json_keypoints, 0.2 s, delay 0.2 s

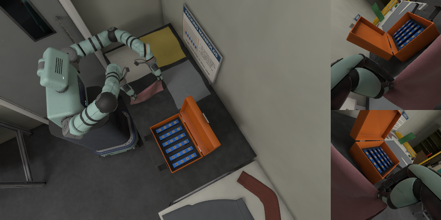R 394 -79 192, 5 -11 -99, 41 -90 12, 0, tips 15 39 102, 19 47 105, 4 44 103. L 567 -1 191, 5 -11 -99, -42 90 -12, 0, tips 13 -41 102, 19 -47 105, 4 -45 104. Base. Camera 541 -614 1319, 2 34 -94, 97 -24 -7
{"right": {"points": [388.3, -66.4, 310.8, 390.0, -70.2, 190.4, 398.2, -88.3, 192.8], "thumb": [14.8, 39.4, 101.8], "index": [18.9, 47.2, 105.4], "middle": [4.3, 44.2, 103.2]}, "left": {"points": [560.9, 11.8, 310.4, 562.5, 7.8, 190.1, 570.8, -10.2, 192.4], "thumb": [12.6, -40.5, 101.7], "index": [18.8, -47.4, 105.3], "middle": [3.8, -45.0, 104.3]}, "base": [0.0, 0.0, 0.000]}

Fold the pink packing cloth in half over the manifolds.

{"right": {"points": [411.4, -82.4, 328.8, 414.9, -87.5, 208.5, 427.3, -102.9, 211.2], "thumb": [16.6, 59.9, 90.1], "index": [16.1, 28.2, 95.8], "middle": [4.4, 38.6, 100.2]}, "left": {"points": [559.8, 35.7, 328.8, 563.0, 31.5, 208.5, 575.4, 16.0, 211.0], "thumb": [16.2, -60.1, 90.5], "index": [16.3, -28.6, 96.3], "middle": [4.2, -37.4, 100.3]}, "base": [0.0, 0.2, 0.000]}
